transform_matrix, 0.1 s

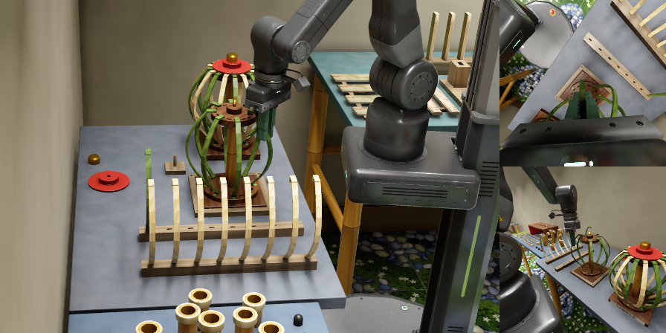R 372 137 955, 1 0 -100, 57 82 0, 10. Base. Camera 410 1807 1742, 0 -89 -46, -100 -2 5
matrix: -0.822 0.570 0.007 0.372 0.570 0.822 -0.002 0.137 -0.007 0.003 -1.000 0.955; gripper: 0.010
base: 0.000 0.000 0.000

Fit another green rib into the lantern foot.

matrix: -0.822 0.570 0.008 0.372 0.570 0.822 -0.002 0.137 -0.007 0.003 -1.000 0.952; gripper: 0.000
